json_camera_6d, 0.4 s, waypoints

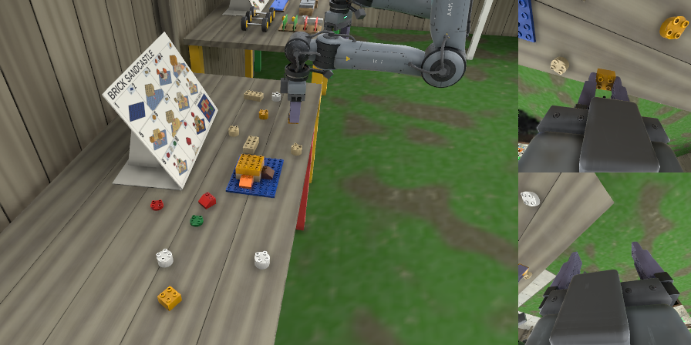R 262 -432 1342, 0 79 62, 67 -46 59, 94. L 107 -174 1175, 0 78 62, 6 -62 78, 31. Base. Camera 660, 0 -79 -62
{"right": {"position": [0.262, -0.432, 1.342], "rotation": [-0.747, -0.411, 0.523, 0.665, -0.462, 0.587], "gripper": 0.094}, "left": {"position": [0.107, -0.174, 1.175], "rotation": [-0.998, -0.039, 0.046, 0.060, -0.621, 0.782], "gripper": 0.031}, "base": [0.000, 0.000, 0.000]}

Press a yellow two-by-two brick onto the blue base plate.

{"right": {"position": [0.262, -0.432, 1.342], "rotation": [-0.747, -0.411, 0.523, 0.665, -0.462, 0.587], "gripper": 0.094}, "left": {"position": [0.047, -0.090, 1.051], "rotation": [-0.982, -0.116, 0.151, 0.190, -0.607, 0.772], "gripper": 0.000}, "base": [0.000, 0.000, 0.000]}
